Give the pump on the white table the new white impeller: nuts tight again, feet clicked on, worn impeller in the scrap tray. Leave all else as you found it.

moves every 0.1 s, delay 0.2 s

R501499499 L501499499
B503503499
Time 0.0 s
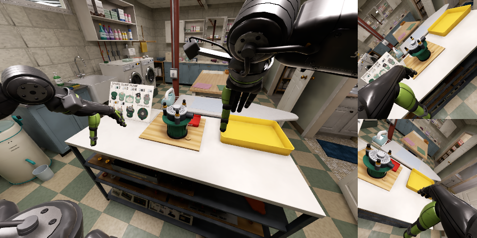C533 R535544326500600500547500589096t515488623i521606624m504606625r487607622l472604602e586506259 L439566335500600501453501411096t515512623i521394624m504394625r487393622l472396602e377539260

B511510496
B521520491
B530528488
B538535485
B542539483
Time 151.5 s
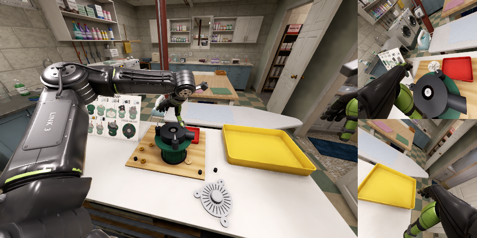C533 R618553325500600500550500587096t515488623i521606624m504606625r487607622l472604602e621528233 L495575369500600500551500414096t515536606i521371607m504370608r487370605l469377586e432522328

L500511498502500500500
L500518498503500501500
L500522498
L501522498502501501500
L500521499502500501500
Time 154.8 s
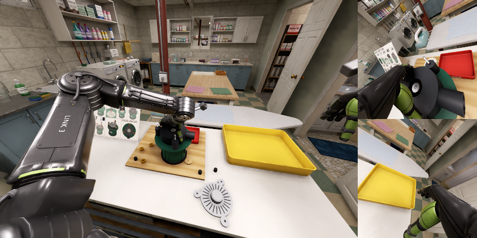C533 R618552326500600500550500587096t515488623i521606624m504606625r487607622l472604602e621528233 L495594369498600505551506414096t515524616i522381616m504381618r488384616l472392599e435528331

L500486498t500491504m500510503r500503501
L501480498t501490504i498517506m500510503
L501477498
L501475498t501488504i498518506m500511502r500502501
L501475498e501489496
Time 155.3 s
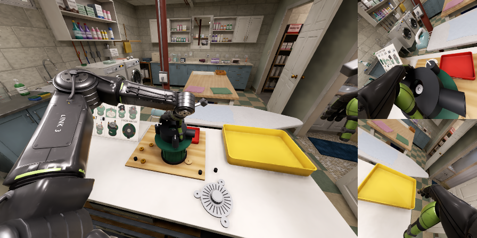C533 R618552325500600500550500587096t515488623i521606624m504606625r487607622l472604602e621528232 L495588368498600504551505414096t514523617i522382617m504382619r488385616l472392599e434526330

L501476498t500487505i498520507r500503501e502489496
L501477498e502491496
L500478498t499486505i499521507m501512503r501504502e501493496
L500477499e501492496
L501479499t499483506i498522507
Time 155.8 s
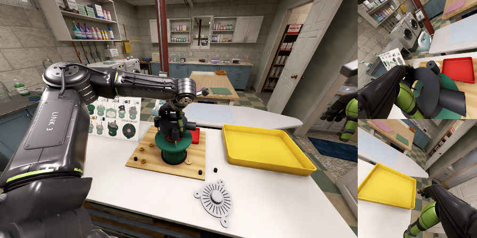C533 R618553325500600500550500587096t515488623i521606624m504606625r487607622l472604602e621528232 L495578368498600504551505414096t515523617i521383618m503383619r487386617l472392599e433522328

L501484498t499482506r500504502
L500490499
L499495499t498480506i498523506m501512502r501505502
hold
Lt497478507i499525507m501513502r501506502
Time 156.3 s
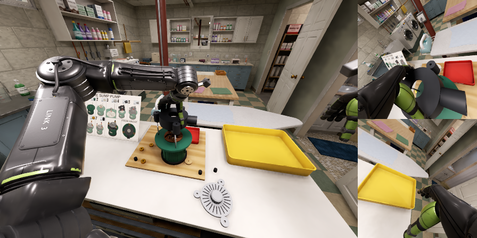C533 R618553325500600500550500587096t515488623i521606624m504606625r487607622l472604602e621528233 L495570368498600504551505414096t516524617i521384618m503384620r487387618l472392599e433519326

hold
Lt496477507i499526507
L499497499
L497495498t496475507i498527507m502514502r501506502
L493492497500501500500t496474508
L486488495t496473508i498528507r501507502
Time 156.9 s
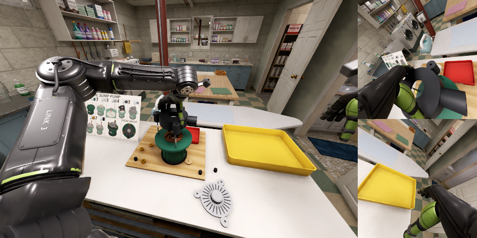C533 R618553325500600500550500587096t515488623i521606624m504606625r487607622l472604602e621528233 L495570368498600504551505414096t516524617i522384618m503384620r488388618l472392599e433519326

L479485494500501500500t497471508i498529507
L471483492500502500500t498463508i498533508m501518505l500504504
L463483490500503500500t499461508i498534508m501519505
L455487488500503499500
L450493488500503499500t500459508i498535507m501519503e454519480
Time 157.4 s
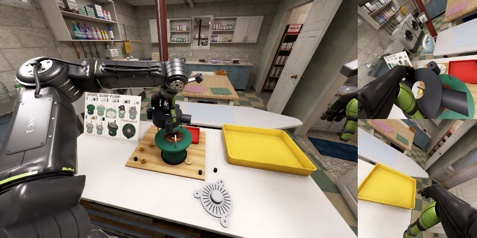C533 R618553325500600500550500587096t515488623i521606624m504606625r487607622l472604602e621528232 L485565366498600505549505413096t514525617i522386620m504386621r488390619l472393600e424519323

L449500487500503500500e455526478
L450506487500503500500t500457508i498536507m501519503r500505502e457534477
L452513487500503500500t500456508i498537507m501520503r500506502
L454517488500504500500t500454508
L456521488500504501500i498538506r501507502
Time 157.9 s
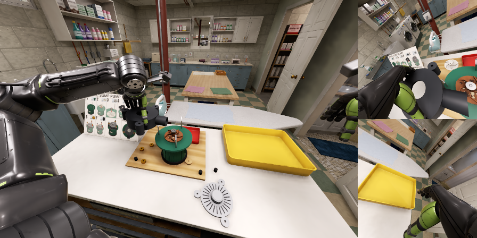C533 R618553326500600500550500587096t515488623i521606624m504606625r487607622l472604602e621528233 L459563360499600506544505410096t515525617i522387620m503387622r488391619l472396603e399533311

L458524488500503501500t499452507i498539506m502520502
L459527489500503500500
L461530489500503500500
L463533490500503500500e489544456
L465535490500503500500e492537452
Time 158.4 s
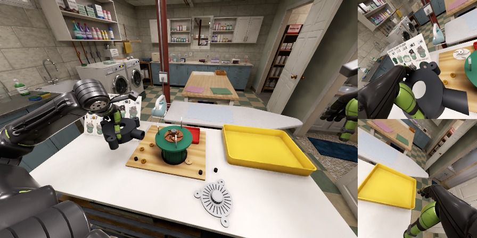C533 R618553326500600500550500587096t515488623i521606624m504606625r487607622l472604602e621528233 L436575355499600506539506408096t516524617i522387621m503387622r488391620l472396603e383564295

L466537490500503500500t498452506r501508503
L469538491501503500500
L473541492501503500500i496539506m503523502r502511503e505528455
L476543493501503500500r502512503e508524459
L481543494501503500500e509518465
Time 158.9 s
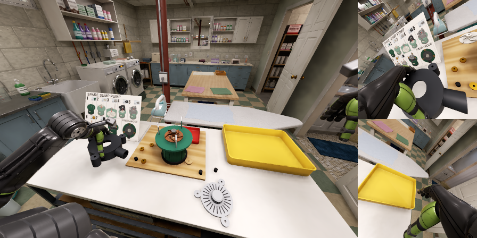C533 R618552326500600500550500587096t515488623i521606624m504606625r487607622l472604602e621528233 L414598351499600506533506406096t517523619i523387621m503386622r487390620l472396603e381585269

L486542495500503500500e505507471
L492536496e498493480
L496530497501501499500t497452505i496540506e493482487
L499521498e493481495
L501514499500500500500e493484499
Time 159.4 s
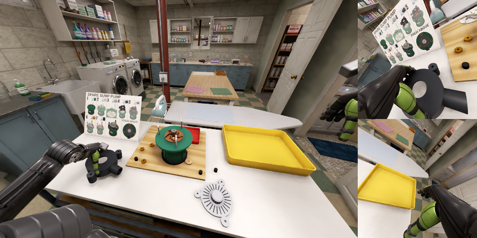C533 R618553326500600500550500587096t515488623i521606624m504606625r487607622l472604602e621528233 L403622348499600506528506404096t517523619i523387621m503386622r488390620l472396603e383591251

L501510499
L501509498
Lt496452505i496541506m505522502
Lt502442503i498536506m502521502r500507502
hold
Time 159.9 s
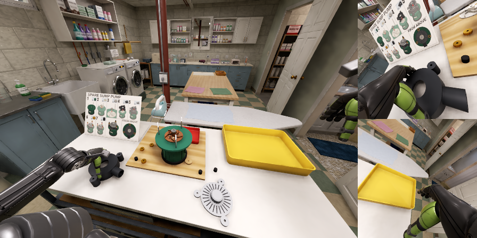C533 R618553326500600500550500587096t515488623i521606624m504606625r487607622l472604602e621528234 L403629349499600508527508404096t516522619i522386620m502386622r488393621l472396603e380585251

hold
L500505499t503453506i498527507m502516503r500506502
L500500499t500486505i499509504m501506502r500502501
Lt499502499i500500499m500500499r500500499l500499499
Lt499504497i500498498m500498498r500498498l500497498
L501500499t499504496i500496496m500496496r500495497l500494496
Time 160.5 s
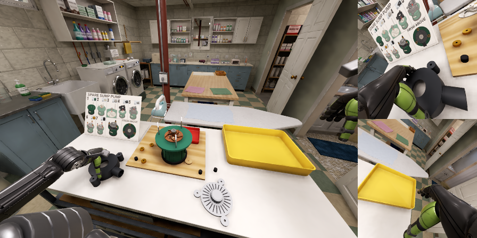C533 R618553326500600500550500587096t515488623i521606624m504606625r487607622l472604602e621528234 L403628349500600507527507404096t517521620i523384619m501384622r488391621l472396603e380584251

Lt499510492i499486488m502489490r500482488l499485488
Lt498514487i499486488m502485487r500479484l498483485
L500497499t499509491i499491492m502490491r500485488
L500493499i499498498r500495495l498493492
L500487499498500500500t500500499
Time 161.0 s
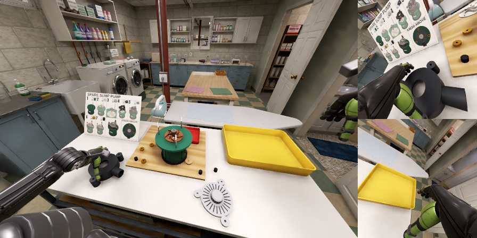C533 R618553326500600500550500587096t515488623i521606624m504606625r487607622l472604602e621528234 L403629348500600507527507404096t516531613i522375611m502376614r487379612l471385594e380584250

L500478500496500500500
L500472500496500500500e496492511
L501476500497500500500e498495510
L501484499497500500500e498496507
L500491499
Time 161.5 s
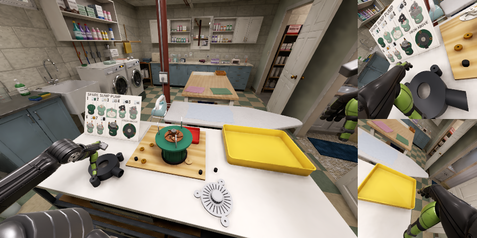C533 R618552326500600500550500587096t515488623i521606624m504606625r487607622l472604602e621528234 L403620348500600503527502404096t515537606i521370607m504369608r487369604l469375583e379581253

hold
hold
hold
Lt500499501i500501502m500501501
Lt500495506i501506507m501504504r500509505l501501502
Lt501488511i502514512m502511510r500542511l502521517
